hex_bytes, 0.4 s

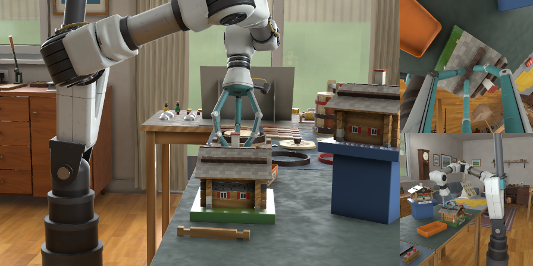R 92 287 1532, -4 91 -42, -9 -42 -90, 26, tips 0 -7 199, 21 14 200, -22 13 199. Base. Camera 425, 0 16 99, 100 -1 0

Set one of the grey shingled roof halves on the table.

8DD72D6F683D8007DEEFB800800800800800800800800800800800800
